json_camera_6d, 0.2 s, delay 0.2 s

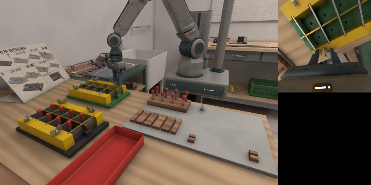R -118 -58 883, 3 91 41, -63 -30 72, 38. Base. Camera 371, -3 -92 -40
{"arm": {"position": [-0.118, -0.058, 0.883], "rotation": [-0.779, 0.276, -0.563, -0.626, -0.301, 0.719], "gripper": 0.038}, "base": [0.000, 0.000, 0.000]}

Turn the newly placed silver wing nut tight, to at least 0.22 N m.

{"arm": {"position": [-0.118, -0.058, 0.883], "rotation": [-0.798, 0.267, -0.541, -0.602, -0.310, 0.736], "gripper": 0.000}, "base": [0.000, 0.000, 0.000]}
